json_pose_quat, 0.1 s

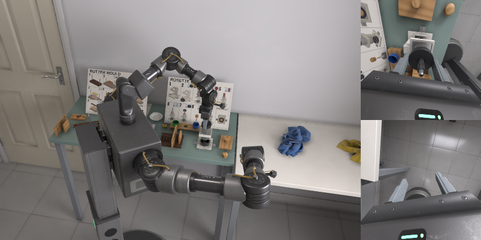R 539 -343 153, 30 -6 -95, -17 -99 1, 72. L 565 213 162, 0 0 -100, -66 -75 0, 57. Base. Camera -226 -1091 1368, 34 71 -61, 91 -42 1
{"right": {"position": [0.539, -0.343, 0.153], "rotation": [0.016, 0.984, -0.085, 0.156], "gripper": 0.072}, "left": {"position": [0.565, 0.213, 0.162], "rotation": [0.000, 0.935, -0.354, -0.002], "gripper": 0.057}, "base": [0.000, 0.000, 0.000]}

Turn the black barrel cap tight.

{"right": {"position": [0.540, -0.343, 0.153]}, "left": {"position": [0.566, 0.212, 0.162], "rotation": [0.004, 0.841, -0.540, -0.001], "gripper": 0.047}}
